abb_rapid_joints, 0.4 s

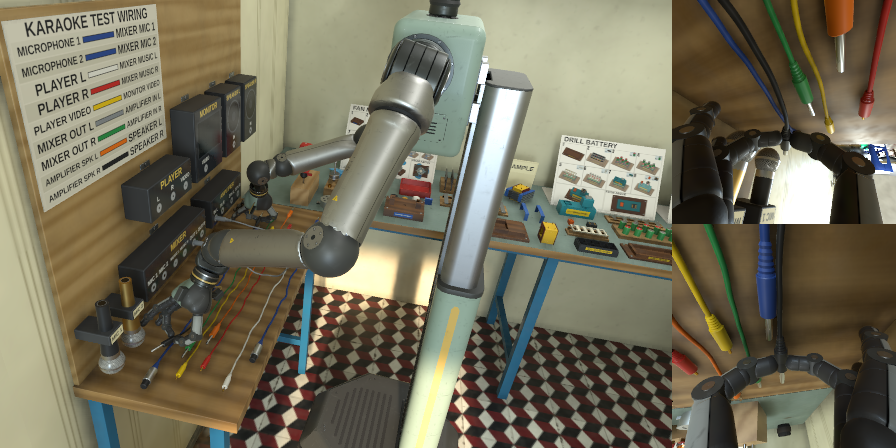R joints 21 14 -38 67 -8 -81 34, 557 -224 16, 14 -36 -92, 99 14 10, 6, tips 0 -15 129, 23 87 140, 0 9 130, -23 88 141. L joints 12 43 -41 87 -23 -69 40, 504 415 41, 29 45 -84, -90 42 -10, 7, tips 0 15 130, 23 -77 145, 0 -10 131, -23 -77 146. Torso joints 935. Base. Camera 12 1140 821, 17 -86 -48, -97 -24 9
T_ROB_R: MoveAbsJ [21.4,13.9,-38.4,67.4,-8.1,-81.0,34.1], vmax, fine, tool0;
T_ROB_R: g_MoveTo 6.3;
T_ROB_R: Set_thumb [0.0,-15.2,128.9];
T_ROB_R: Set_index [23.0,87.2,140.4];
T_ROB_R: Set_middle [0.0,8.8,130.5];
T_ROB_R: Set_ring [-23.0,87.6,140.9];
T_ROB_L: MoveAbsJ [12.1,43.4,-41.2,86.8,-22.9,-69.3,40.4], vmax, fine, tool0;
T_ROB_L: g_MoveTo 7.0;
T_ROB_L: Set_thumb [0.0,15.0,130.0];
T_ROB_L: Set_index [23.0,-77.5,144.8];
T_ROB_L: Set_middle [0.0,-9.7,131.1];
T_ROB_L: Set_ring [-23.0,-77.3,145.6];
Set_torso [935.3];
Set_base [0.0,0.0,0.0];

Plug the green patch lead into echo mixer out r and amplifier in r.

T_ROB_R: MoveAbsJ [15.5,17.2,-34.4,81.5,-9.3,-89.1,33.5], vmax, fine, tool0;
T_ROB_R: g_MoveTo 0.0;
T_ROB_R: Set_thumb [0.0,-5.2,123.9];
T_ROB_R: Set_index [23.0,80.3,144.5];
T_ROB_R: Set_middle [0.0,-6.2,121.7];
T_ROB_R: Set_ring [-23.0,85.6,141.9];
T_ROB_L: MoveAbsJ [0.7,38.1,-24.7,97.0,-30.4,-81.6,46.6], vmax, fine, tool0;
T_ROB_L: g_MoveTo 0.0;
T_ROB_L: Set_thumb [0.0,0.0,120.5];
T_ROB_L: Set_index [23.0,-77.1,145.0];
T_ROB_L: Set_middle [0.0,12.3,115.1];
T_ROB_L: Set_ring [-23.0,-77.5,145.8];
